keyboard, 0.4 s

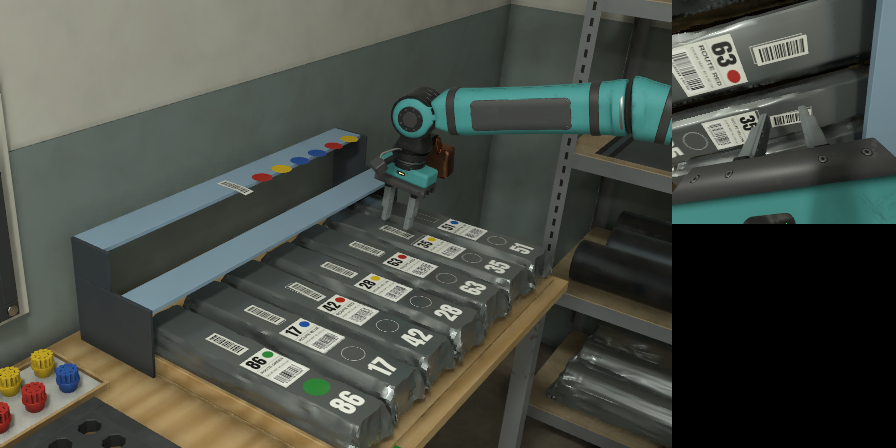R 157 668 1439, -9 99 6, -82 -10 57, 40. Camera 782, 2 43 90, 100 -5 0

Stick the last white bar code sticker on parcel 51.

> a76 r38 s36 i7 j10 x10
